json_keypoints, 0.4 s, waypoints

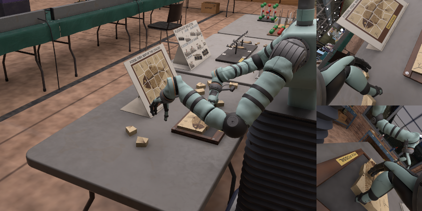R 368 52 41, 0 23 -97, -2 97 23, 65, tips 13 0 105, 18 77 106, 3 78 105. L 521 303 103, 0 0 -100, -94 34 -1, 56, tips 13 -5 105, 18 -73 105, 3 -74 106. Base. Camera -55 1443 771, 41 -80 -44, -88 -47 2
{"right": {"points": [368.0, 25.3, 158.4, 368.6, 11.1, 31.9, 366.6, 93.7, 51.0], "thumb": [12.6, 0.3, 104.6], "index": [17.8, 77.3, 105.6], "middle": [3.2, 78.3, 105.4]}, "left": {"points": [520.0, 303.7, 223.2, 484.8, 316.4, 103.0, 556.3, 290.5, 103.4], "thumb": [13.0, -4.8, 104.7], "index": [17.7, -73.3, 105.4], "middle": [3.1, -73.7, 105.7]}, "base": [0.0, 0.0, 0.000]}

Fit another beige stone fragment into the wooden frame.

{"right": {"points": [368.7, 32.5, 160.4, 369.3, 18.3, 33.9, 367.4, 100.9, 53.0], "thumb": [12.7, 0.4, 104.6], "index": [17.7, 78.0, 105.6], "middle": [3.2, 78.6, 105.3]}, "left": {"points": [520.5, 303.8, 223.3, 485.5, 316.5, 103.1, 556.6, 290.8, 103.5], "thumb": [13.0, -4.4, 104.7], "index": [17.7, -73.0, 105.4], "middle": [3.2, -73.5, 105.7]}, "base": [0.0, -0.5, 0.000]}
